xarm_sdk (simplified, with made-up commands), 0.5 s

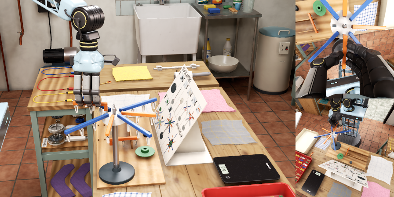R 495 9 1118, -4 -10 -99, -24 -97 10, 6, tips 0 -15 175, 30 14 178, 0 14 178, -30 14 178. Camera 499 -1281 1714, 14 90 -42, 99 -15 0
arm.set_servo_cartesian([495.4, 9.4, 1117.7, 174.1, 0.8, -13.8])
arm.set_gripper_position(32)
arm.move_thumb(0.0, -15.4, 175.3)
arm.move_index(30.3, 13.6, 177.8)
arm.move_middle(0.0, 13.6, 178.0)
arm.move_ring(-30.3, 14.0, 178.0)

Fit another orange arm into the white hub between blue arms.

arm.set_servo_cartesian([492.5, 12.2, 1102.3, 173.5, -0.3, -14.1])
arm.set_gripper_position(0)
arm.move_thumb(0.0, 5.7, 165.2)
arm.move_index(30.3, 1.4, 173.0)
arm.move_middle(0.0, -2.3, 171.1)
arm.move_ring(-30.3, 2.4, 172.7)
